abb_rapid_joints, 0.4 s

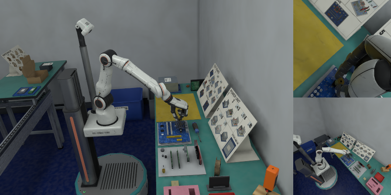R joints 26 11 111 32 42 -84, 611 -150 53, 0 -1 -100, 96 29 0, 0, tips 14 49 177, 28 80 178, 9 63 98, -14 58 88, -31 58 79. Torso joints 429. Base. Camera 513 -1717 1048, -7 89 -46, 100 3 -9
MoveAbsJ [25.8,11.4,111.0,31.7,42.3,-83.9], vmax, fine, tool0;
g_MoveTo 0.4;
Set_thumb [14.4,49.3,176.5];
Set_index [27.9,79.5,178.1];
Set_middle [9.4,62.5,98.4];
Set_ring [-14.0,58.1,88.1];
Set_little [-30.6,57.7,79.5];
Set_torso [429.0];
Set_base [0.0,0.0,0.0];

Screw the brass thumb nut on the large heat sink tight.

MoveAbsJ [25.8,11.4,111.0,31.5,42.4,-83.8], vmax, fine, tool0;
g_MoveTo 0.0;
Set_thumb [23.0,47.8,176.1];
Set_index [22.5,81.2,178.1];
Set_middle [9.4,62.6,97.8];
Set_ring [-14.1,58.0,88.4];
Set_little [-30.9,57.8,78.9];
Set_base [0.0,0.1,0.0];
